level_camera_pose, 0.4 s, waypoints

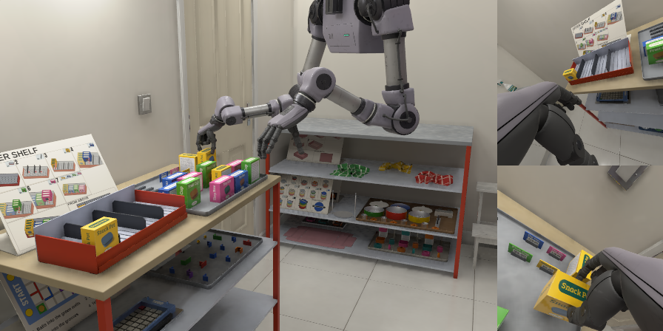R -187 438 2001, 2 100 1, -82 1 57, 23, tips 14 20 124, 23 72 125, 5 44 69, -11 40 61, -27 38 56. L 88 290 1294, 0 100 0, 97 0 25, 96, tips 15 12 123, 26 -105 124, 5 -106 125, -16 -106 122, -40 -102 103. Base. Camera 558, 0 25 97, 100 1 0
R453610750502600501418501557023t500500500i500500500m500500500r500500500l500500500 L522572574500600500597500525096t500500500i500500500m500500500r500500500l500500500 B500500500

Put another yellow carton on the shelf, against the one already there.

R445594733518598498431514571008t503518496i499483495m500500496r500501496l500501497 L522572573
